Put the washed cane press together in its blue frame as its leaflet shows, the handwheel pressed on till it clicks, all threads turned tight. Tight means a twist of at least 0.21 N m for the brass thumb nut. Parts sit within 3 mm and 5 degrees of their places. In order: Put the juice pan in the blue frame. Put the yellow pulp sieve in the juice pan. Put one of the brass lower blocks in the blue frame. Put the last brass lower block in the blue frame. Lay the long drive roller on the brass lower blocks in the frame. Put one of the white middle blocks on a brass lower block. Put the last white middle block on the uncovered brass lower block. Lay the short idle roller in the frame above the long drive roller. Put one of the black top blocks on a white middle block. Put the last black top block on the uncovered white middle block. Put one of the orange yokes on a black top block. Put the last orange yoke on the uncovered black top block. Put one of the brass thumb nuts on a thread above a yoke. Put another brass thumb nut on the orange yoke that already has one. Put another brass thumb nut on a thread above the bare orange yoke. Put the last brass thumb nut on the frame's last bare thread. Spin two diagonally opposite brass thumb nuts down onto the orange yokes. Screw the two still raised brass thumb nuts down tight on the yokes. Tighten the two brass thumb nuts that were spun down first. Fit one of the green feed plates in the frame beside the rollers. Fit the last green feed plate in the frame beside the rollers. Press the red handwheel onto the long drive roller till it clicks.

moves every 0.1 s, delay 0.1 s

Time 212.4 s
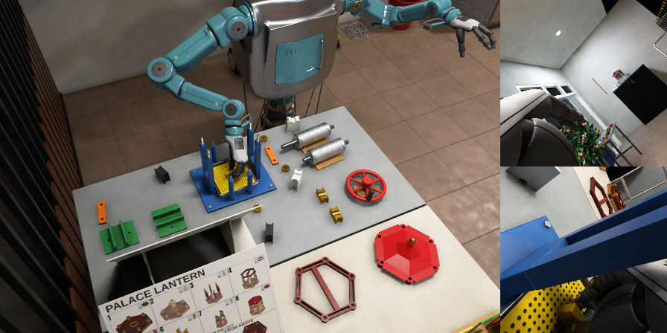C550 R484795496469594486541500409007t515537625i522558625m504558625e424735556 L702731584539571441462571559096t515512623i521394624m504394625e643754678

Rt502520492
hold
Rt502515495i499492497m500493497 L500500500
Rt500505499i500497499m500497499
Rt500499500i500501500m500501500
Rt500499500i500502500
Rt500499500i500502500m500502500
Rt500498500i500502500m500503500
Rt500493500i500505500m500506500
Rt500490499i500508500m500509500
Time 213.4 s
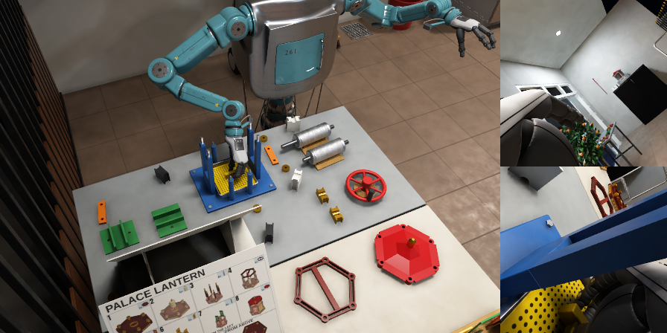C550 R484795496469594486541500409013t514533625i522561625m504561625e424735556 L702731584539571441461571559096t515512623i521394624m504394625e643754678

R500500500t501493499i499506500m500506500
hold
Ri499501500
hold
R500499500
R500491500
R500480500t500497500i500504500m501503500
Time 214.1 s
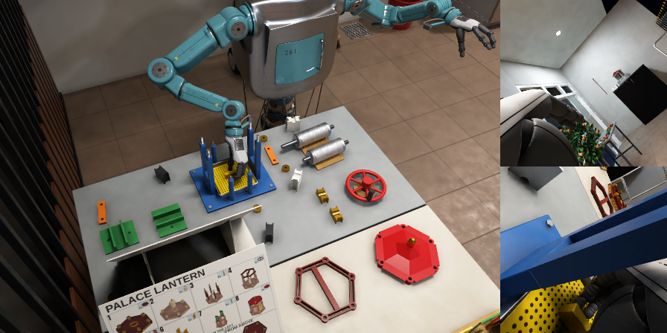C550 R484795496469594486541500409027t515525624i521568625m504568625e424735556 L702731584539571441461571559096t515512623i521394624m504394625e643754678

R500469499t500493500i500508500m501507500
R501462497m500507500
R504454493
R507449488
R509449481
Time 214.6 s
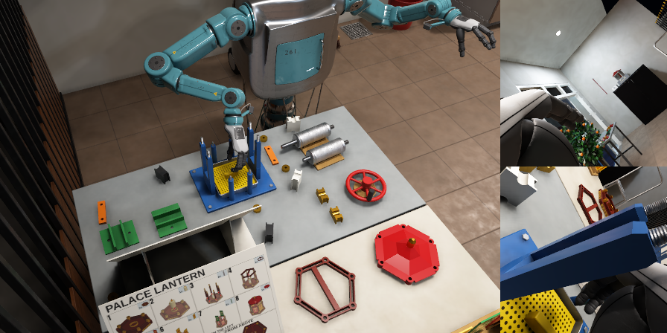C550 R485778494469594486541500409041t515519624i521575625m504575625e423728554 L702731584539571441462571559096t515512623i521394624m504394625e643754678

R512452476
R515458472
R516465470
R516474471
R514483474
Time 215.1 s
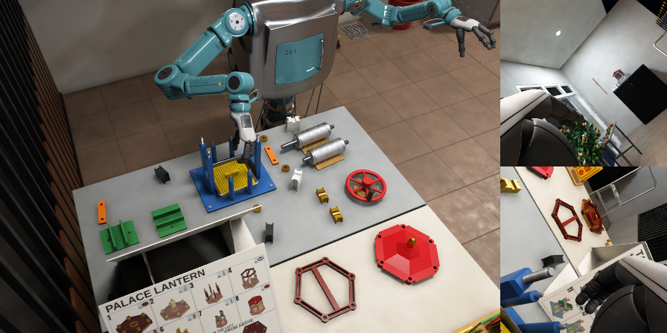C550 R492753480469594486541500409042t515519624i521575625m504575625e439734538 L702731584539571441461571559096t515512623i521394624m504394625e643754678

R511492479
R508498485
R504501492
R501501497
hold
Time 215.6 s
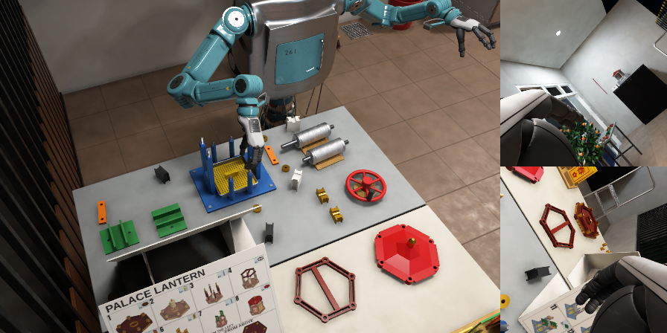C550 R497750472469594486541500409042t515519624i521575625m504575625e445735534 L702731584539571441461571559096t515512623i521394624m504394625e643754678

hold
L500499500
R500494501e501496501 L500494501e499497498
R500485501e504491502 L500485501e499491497
R499477501e506487503 L499479501e500484497
R499475500e507486503 L500476501e501481497
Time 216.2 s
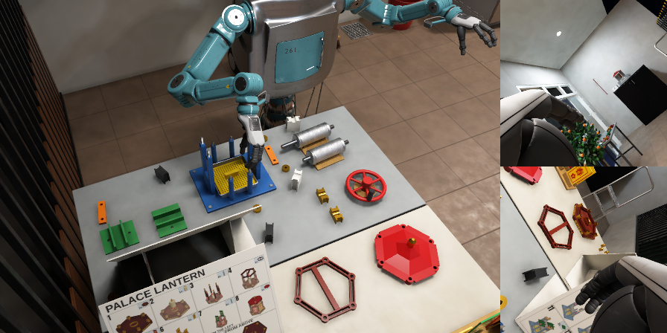C550 R497747472469594486541500409042t515519624i521575625m504575625e446733534 L702728584539571441462571559096t515512623i521394624m504394625e643752677

R500477500e507485503 L500476500e501480497
R501482500e506486504 L500481499e499481498
R501490499e505491504 L500489499e498487499
Re504499502 L500497499e498495499
Le500500499
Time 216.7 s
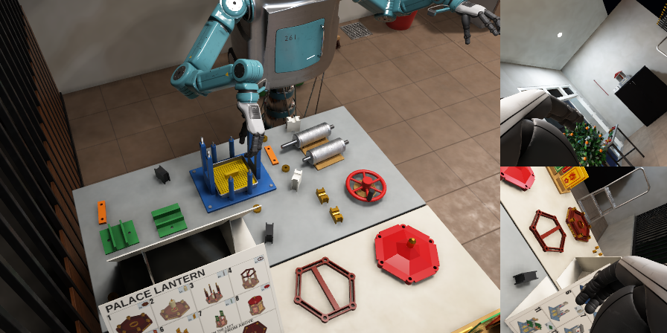C550 R497736472469594486541500409042t515519624i521575625m504575625e450726536 L702717585539571441462571559096t515512623i521394624m504394625e643743676

hold
hold
hold
R500488500
R499477499500499499500
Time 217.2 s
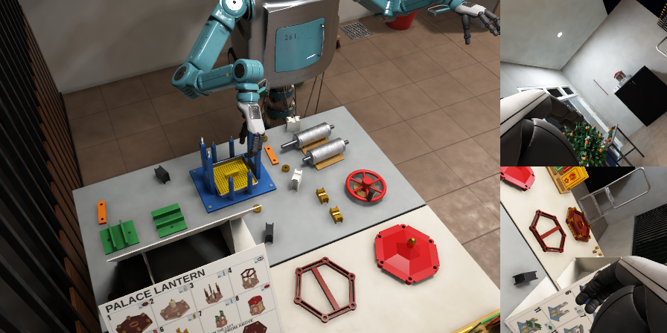C550 R497736472469594486541500409042t515519624i521575625m504575625e450726536 L702717584539571441461571559096t515512623i521394624m504394625e643743676

R493473496501494496500
R488473494503489492500
R494470495504482487500
R506469498504477483500
R524478506503475481500
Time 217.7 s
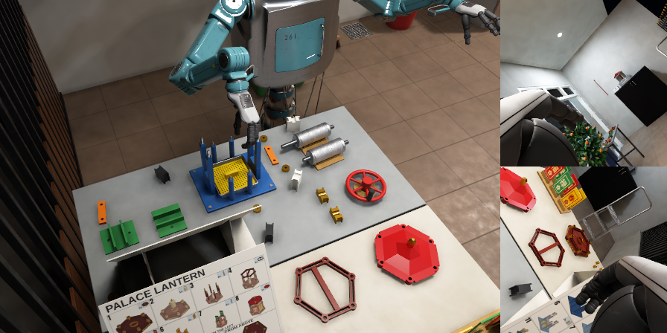C550 R495723470482597485555498416042t515519624i521575625m504575625e448720534 L702717584539571441462571559096t515512623i521394624m504394625e643743676

R538491513503475480500
R546502517501476479500
R550507518500476478500
R553513519497477478500
R554517519495479479500
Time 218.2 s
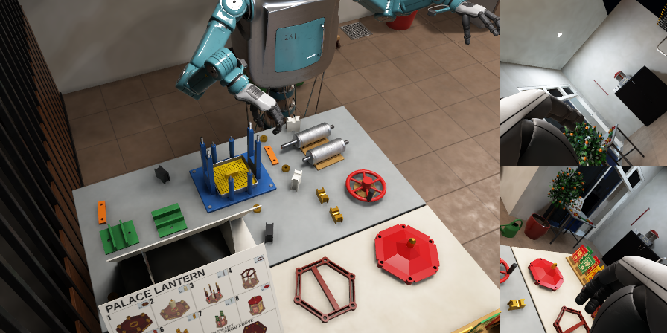C550 R516718477524596490582474448042t515519624i521575625m504575625e454727534 L702717584539571441461571559096t515512623i521394624m504394625e643743676

R555522520493482481500
R555525519490485484500
R554529518488488488500e531533519
R553532517485490491500e531530520
R551537515483492495500
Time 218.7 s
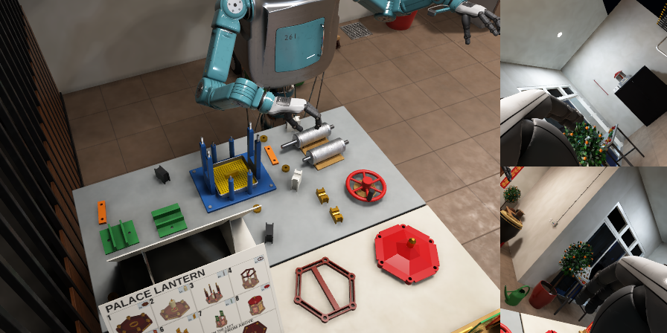C550 R546729487556582489580443481042t515519624i521576625m504575625e468745542 L702717584539571441462571559096t515512623i521394624m504394625e643743676

R548542512480495500500
R541548507478497504500
R534554502476498508500
R521559495475499512500
R509560488474500516500
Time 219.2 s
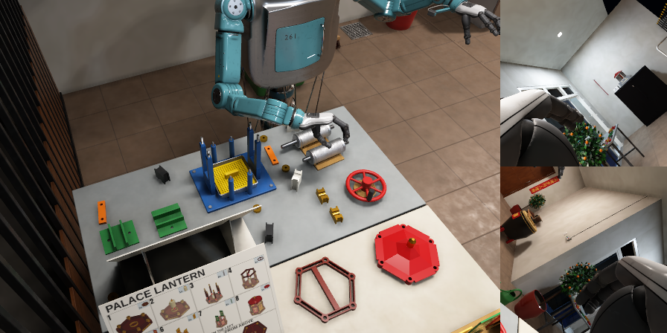C550 R571756490555574462583445514042t515519624i521576625m504575625e480757553 L702717584539571441461571559096t515512623i521394624m504394625e643743676

R495557482474501519500
R487550479476501521500
R482542479479500520500
R482533482483500518500
R486525487488500514500
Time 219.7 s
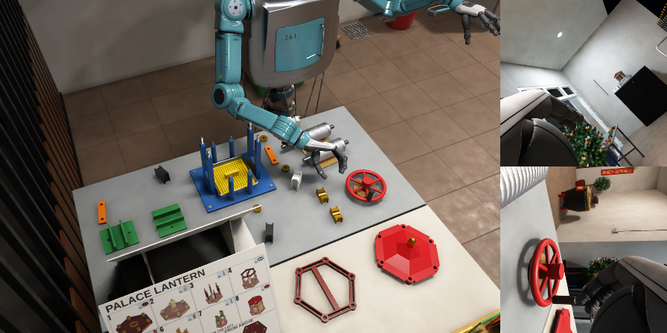C550 R567780481533567434594482529042t515519624i521576625m504575625e479757554 L702717584539571441462571559096t515512623i521394624m504394625e643743676

R490519491492500509500e502502502
R495511495e503502503
Re501501501
R500500500500501501500
hold
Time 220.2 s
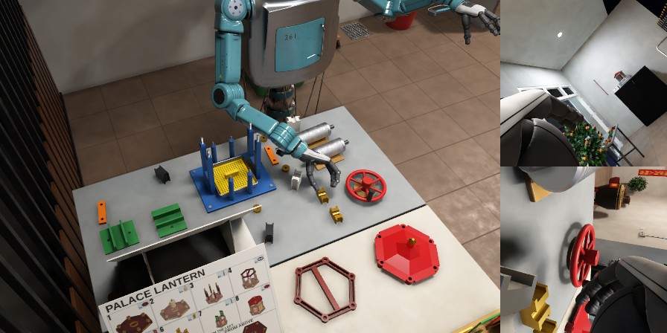C550 R562789476524562425595499530042t515519624i521576625m504575625e479757554 L702717584539571441462571559096t515512623i521394624m504394625e643743676

hold
R499509499
R498519498
R498524498
R499525499
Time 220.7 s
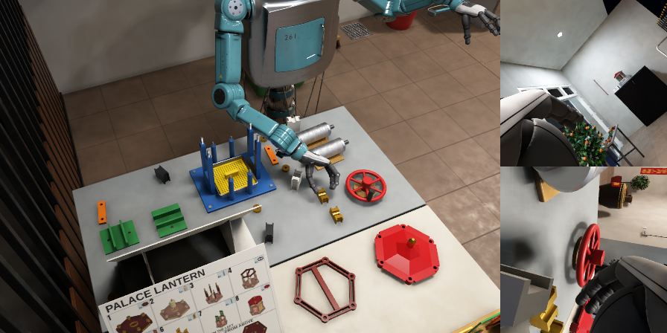C550 R562793475523562425596500529042t515519624i521576625m504575625e479758554 L702717584539571441462571559096t515512623i521394624m504394625e643743676

R500521500
R500516500t500503500i500498500m500498500
R500509500t500505500i500496500m500495500
Ri500496500
Rt500504500i500495500m500495500
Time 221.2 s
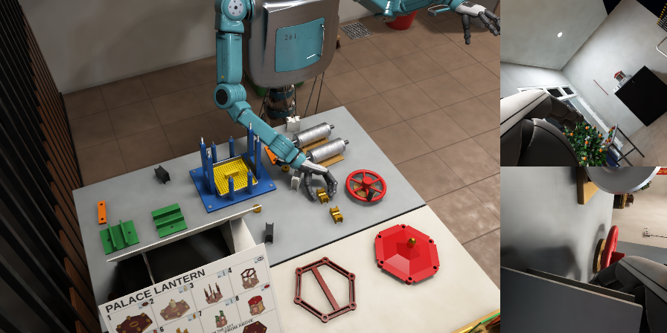C550 R562802475523562425596500529038t515521624i521574625m504574625e481758554 L702717584539571441461571559096t515512623i521394624m504394625e643743676

Rt500503500i500496500m500495500
Rt500503500i500496500m500495500
Rt500503500i500496500m500495500
Rt500503500i500496500m500501500
Rt500503500i500496500
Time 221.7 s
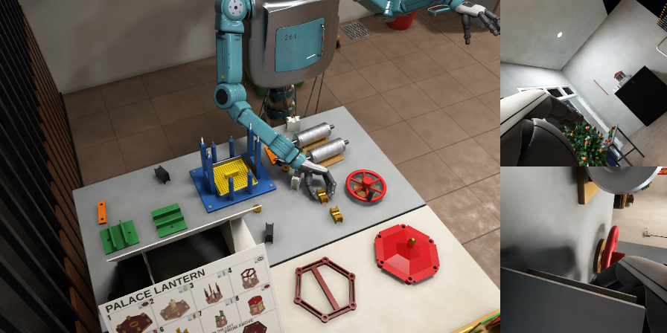C550 R562802475523562425596500529027t515526624i521568625m504567625e481758554 L702717584539571441462571559096t515512623i521394624m504394625e643743676

Rt500503500i500498500
Rt500504500i500501500
Rt500504499i500496499m500498499
Rt501514496i499489497m500494498
Rt502523492i499482494m501491497
Rt502525490i499480493m501491497
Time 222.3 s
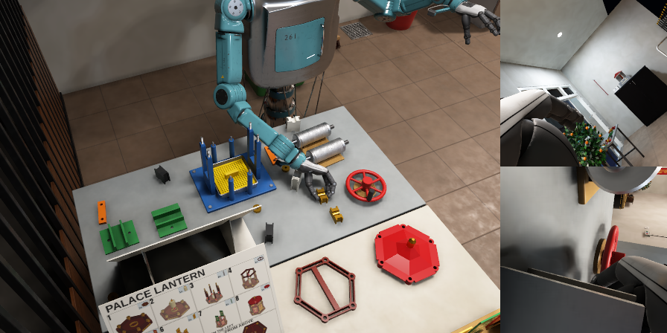C550 R562802475523562425596500529021t516530624i521565625m504566624e481758554 L702717584539571441462571559096t515512623i521394624m504394625e643743676

Rt502526490
hold
Ri499480493
hold
R500498500
R500491500
R500481501501501500500
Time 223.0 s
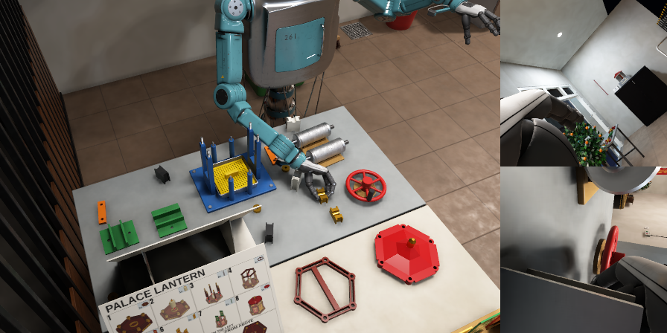C550 R562802475523562425596500529019t515531624i521565625m505565624e481758554 L702717584539571441461571559096t515512623i521394624m504394625e643743676

R497471504503504503500
R491464507506508506500
R480458508508513510500e499502504
R469455508510517512500
R461456506511517512500
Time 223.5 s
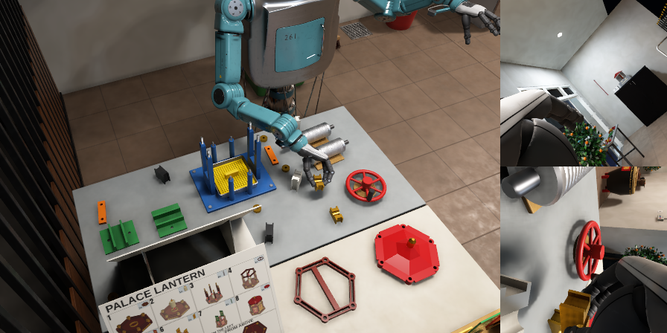C550 R553782479502572431599510513019t515531624i521565625m505565624e479758555 L702717584539571441462571559096t515512623i521394624m504394625e643743676

R456458504511515511500
R453462503510512510500
R452464502508509508500
R450466501506506506500
R448467501504503503500e474488493
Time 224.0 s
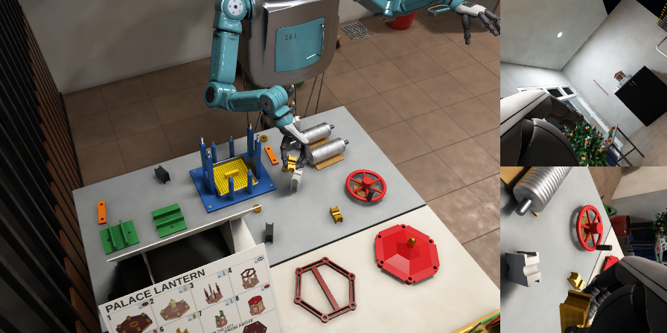C550 R530765481479580444597524497019t515531624i521565625m505565624e473753549 L702717584539571441462571559096t515512623i521394624m504394625e643743676

R446469502502500501500e469490499
R445471502500497499500
R443472502498493496500
R442474502496490494500e458492517
R441476503493487492500e462495522
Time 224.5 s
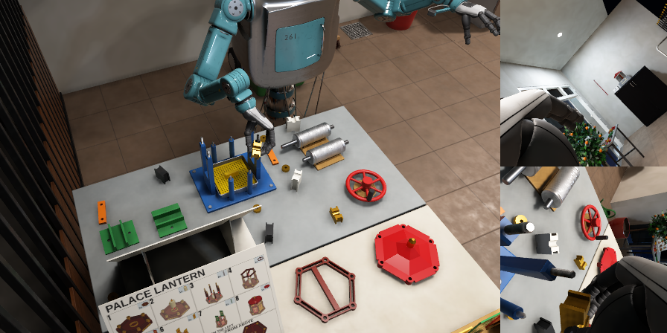C550 R501749482483580442598521502019t515531624i521565625m505565624e455747549 L702717584539571441462571559096t515512623i521394624m504394625e643743676

R441478504492485490500e467496524
R441480504491483489500t504525490e474498523
R443484504490483489500e482498518
R450491506490484490500
R460498508491486491500
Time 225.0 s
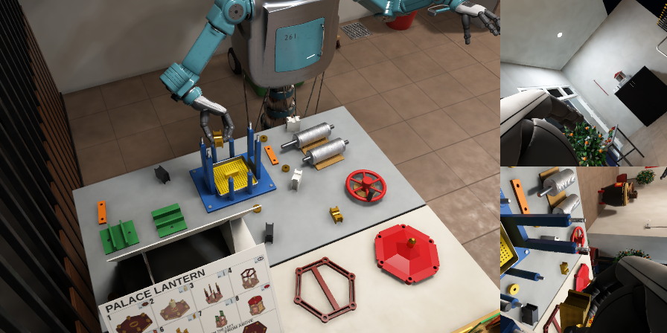C550 R470739484519568430595504530019t516531624i521565625m505565624e439746562 L702717584539571441462571559096t515512623i521394624m504394625e643743676

R476507508494490493500
R489512507497494496500
R497509504
R499503502499499499500
hold
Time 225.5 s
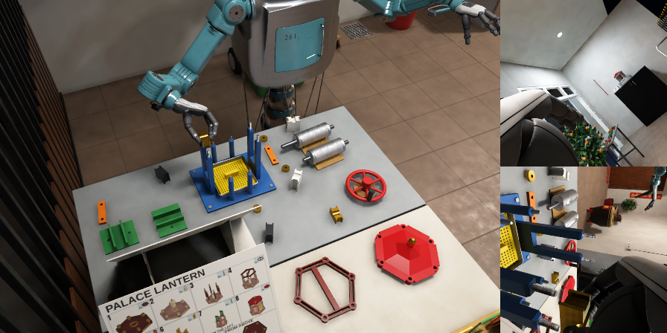C550 R464742487531562428592500540019t516531624i521565625m505565624e438748566 L702717584539571441461571559096t515512623i521394624m504394625e643743676

R500500500500500500500
hold
R500503498501498502500
R500506498502495503500e492491498
R500509498e491493502
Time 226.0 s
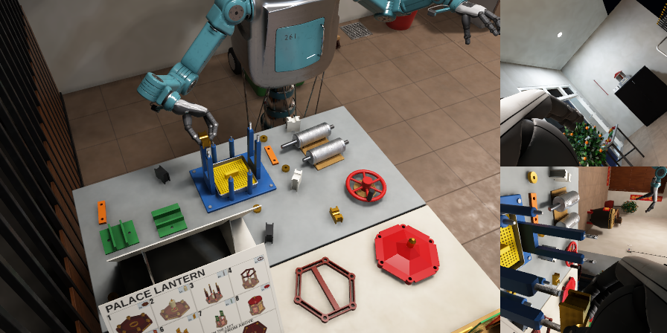C550 R464743486532563429591501542019t516531624i521565625m505565624e438747566 L702717584539571441461571559096t515512623i521394624m504394625e643743676

R499511500e494498506
R500511501e498502506
R500511500
R500512500
R500512500
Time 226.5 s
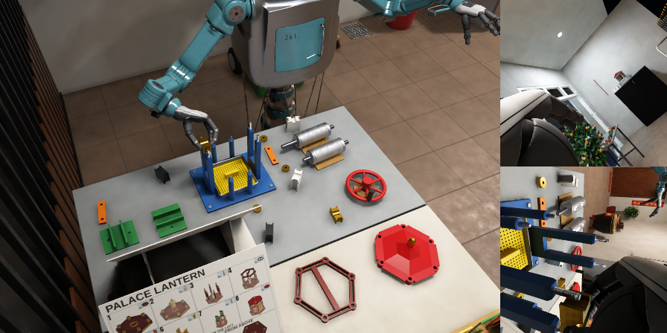C550 R464749486533564431590501544019t516531624i521565625m505565624e436746567 L702717584539571441461571559096t515512623i521394624m504394625e643743676

R500511501
R500511501
R500512500t502525491m499493498
R500515500
R500523500
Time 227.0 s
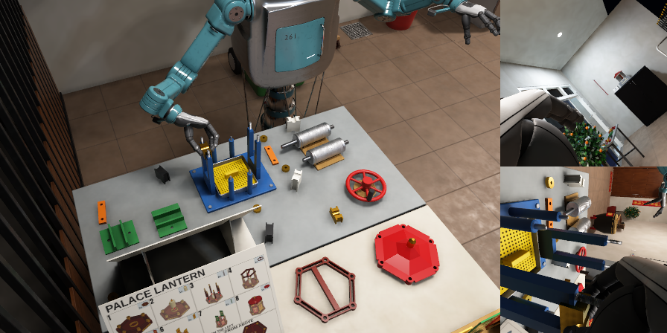C550 R464756486533564431590501544019t516530624i521565625m504565624e437748569 L702717584539571441462571559096t515512623i521394624m504394625e643743676

R500531500
R500537500
R500539500
R500537500
R500534501
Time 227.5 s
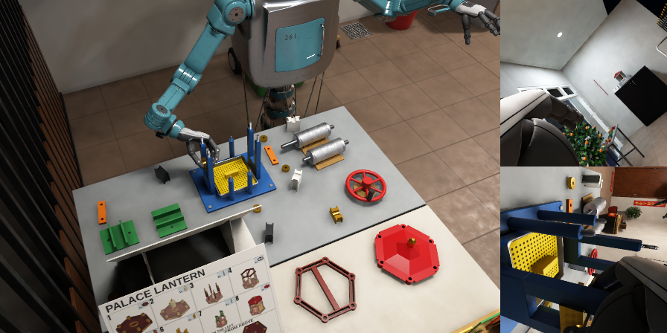C550 R464774486533564431590501544019t516530624i520564625m503564624e440753573 L702717584539571441462571559096t515512623i521394624m504394625e643743676

R500526500
R500517500
R500508500
Rt501526490m501494498
hold
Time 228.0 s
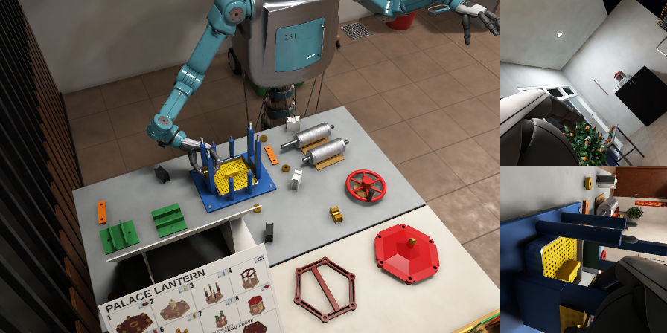C550 R464784486533564430590501544019t515530624i520564625m503564624e443755574 L702717584539571441462571559096t515512623i521394624m504394625e643743676

hold
Rt501513496i500490497m500497499 L493501491501505496500t500495501i500505501m500506500
Rt501500500i500499500m499500500 L485502481502510491500t500489501i500511501m500511500
Rt501499500i500501500m500501500 L477504471504516487500t500489501i500512501m500512500
R500499500t500499500i500502500m500502500 L471507464505520483500t500487500i500512500m500512500
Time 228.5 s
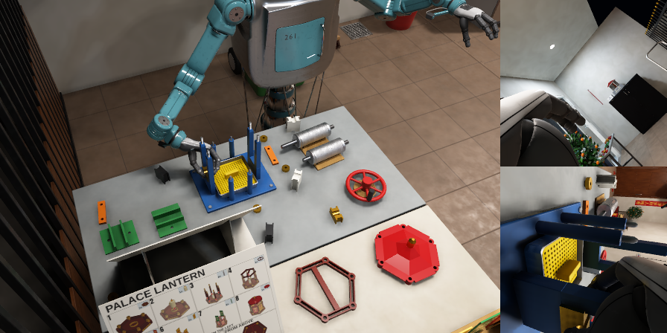C550 R464784486533564431590501544022t515529624i520565626m503565625e443755574 L698718579539569439474572564087t515505624i521403626m504401625e644742676

R500491500t500499500i500502500m500502500 L467511460505523481500t500488500i500511500m500512500
R500480500t500501500i500500499m500501500 L465514458505524480500t500488500i500511500m500512500
R500469500t500494500i500505500m500506500 L464517457505525479500t500487500i500511500m500512500e523473490
R500460499t500491500i500508500m500508500 L465519457505525479500t500499500i500500499m500501500e524475481
R500452499 L466521458505525479500t500488499i500507499m500503499e520487471
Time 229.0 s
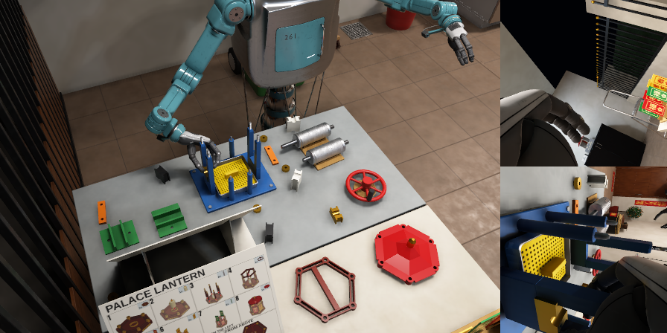C550 R464774486533564431590501544029t515526624i520569625m503570625e441753574 L680725557534562429529565571053t515487624i521419626m504419625e653731675

R500446499m501504501 L468523459505525479500t499500500i500502500m500502500e512504461
R500446500 L468526460506525479500t500497500i500505500m500505500
R500449500i501501500 L468527462505525480500t500499500i500503500m500504500
R500456500 L473528467505523482500t501490499i500506500
R500466500 L479528474504520484500t502473494i500517497m500507498
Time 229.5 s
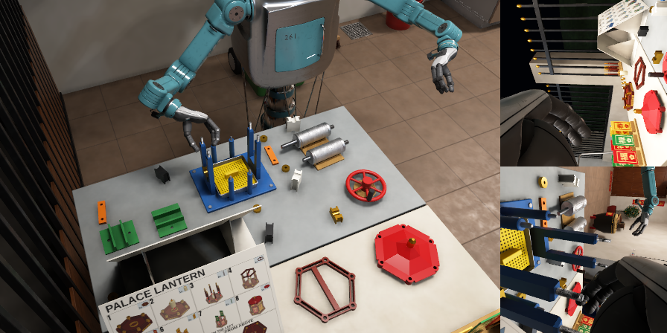C550 R464747486533564431590502544042t515519624i521575625m504575626e436746568 L663738536524558422577538552045t515483624i521424625m504423625e658733654

R500487500 L486525484503515487500t500497500i500502500m500502500
R500506500 L493521492502511491500t499507501i500496501
R500510500 L498512497
L499504499501502499500
hold
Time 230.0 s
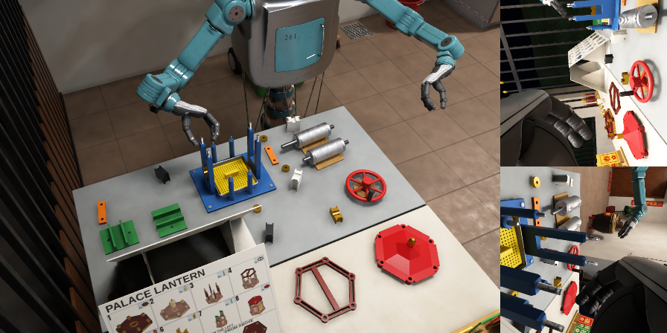C550 R464743486533564431590501544042t515519624i521575625m504575626e434744566 L658748529517558420591522535039t515480624i521426626m504425625e656737642

hold
B500499499
B501492492
B503478479
B505464464
B507452453
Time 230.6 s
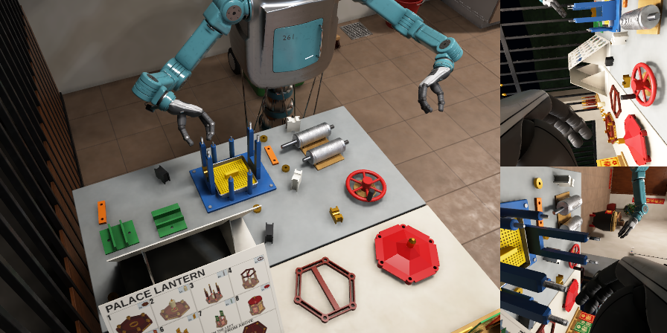C550 R457743487531564430591502541042t515519624i521575625m504575626e429744567 L652748524514558420592522533041t515481624i521425626m504425625e653737636

B507446446
B507445445
B506449449
B505457457
B504468468
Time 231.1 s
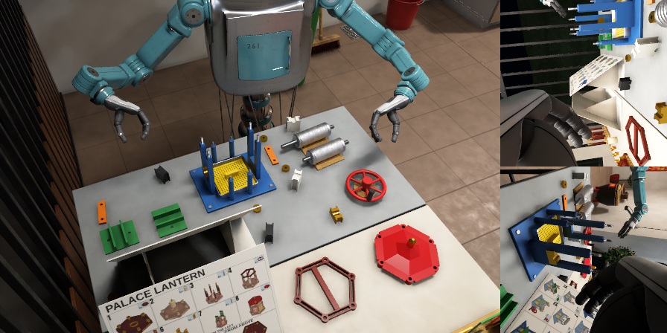C550 R403744490517564425597501523042t515519624i521575625m504575626e393744575 L602748489499559419597521514041t515481624i521425626m504425625e626737599

B503483482
hold
hold
hold
hold
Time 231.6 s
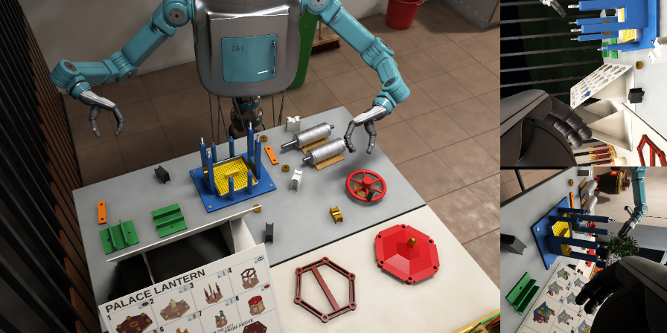C550 R387743494512564424599501517042t515519624i521575625m504575626e382744579 L586748480494558419597521508041t515481624i521425626m504425625e616737588

hold
hold
hold
hold
hold
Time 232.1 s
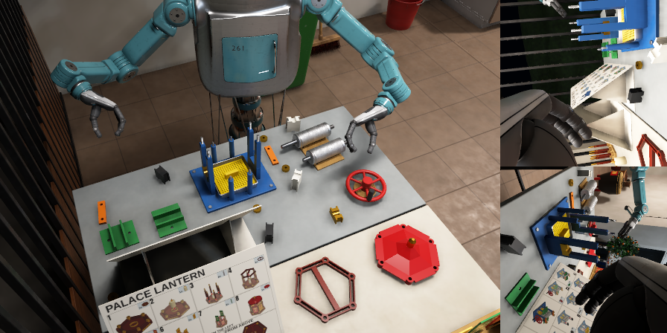C550 R387743494512564424599501517042t515519624i521575625m504575626e382744579 L586748481494558419597521508041t515481624i521425626m504425625e616737588

R500502500 L500502500
R500508500e499507500 L500508500e496513498
R500516499e498515500 L500516500e494525497
R500523499e499521500 L499524499501500500500e494531497
R500527499e501523501 L500527499e495531498
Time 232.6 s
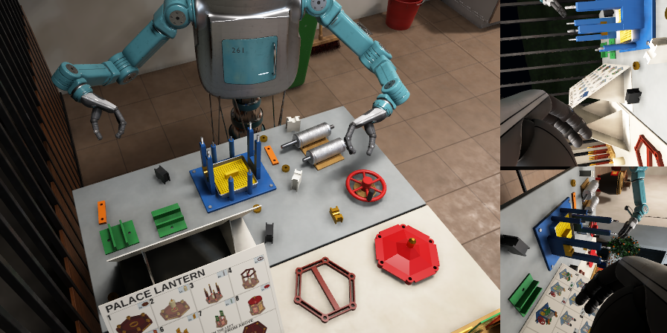C550 R387747494512564424599501517042t515519624i521575625m504575626e382747579 L586752481494559419597522508041t515481624i521425626m504425625e615742588

R500526500e501523500 L500527500e496529499
R500522500501500500500e500522499 L500523500e498526499
R500521500e500521499 L500521499e499525499
R500520500e500521499 L500520500e500524499
R500520500e500522499 L500520500e500524499
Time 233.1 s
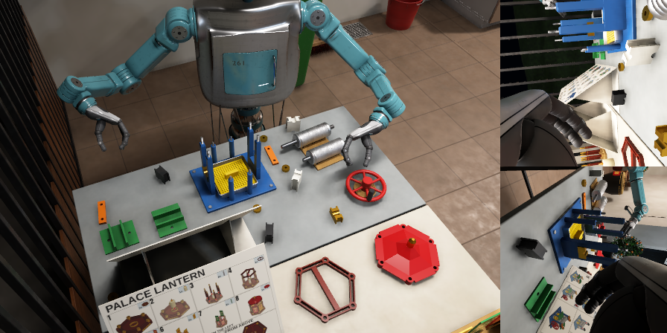C550 R387760494512565425599501517042t515519624i521575625m504575626e382759579 L586765480494559419597521508041t515481624i521425626m504425625e613757587

R500520500e500522499 L500519500e501524499
R500519500e500523499 L500519500e500525499
R500516500499500500500e500522498 L500515500e501523499
R500509501e499516499 L500509501e501517499
L500502501499500500500
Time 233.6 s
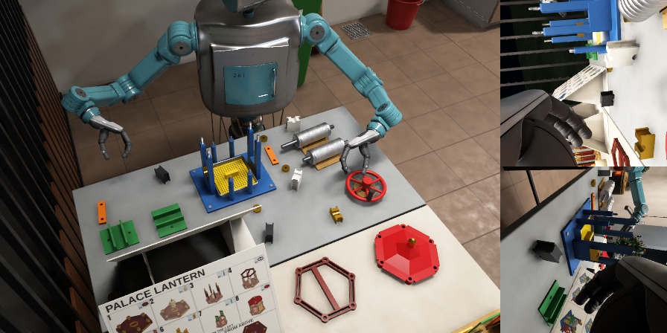C550 R387770494512564424599501516042t515519624i521575625m504575626e382771579 L586775480494559419597521508041t515481624i521425626m504425625e613770586

hold
hold
hold
hold
L495502492501498498500
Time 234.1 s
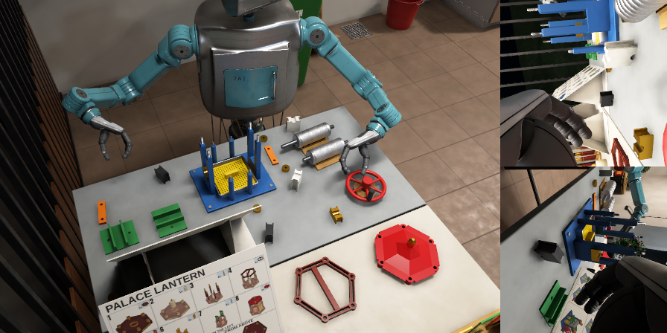C550 R387771494512564424599501517042t515519624i521575625m504575626e382772579 L586776481494558419597521508041t515481624i521425626m504425625e613772586

L490505484502495497500
L486509476502493495500
L483511470503491493500
L480512466503490492500
R500500500 L479514465503489492500
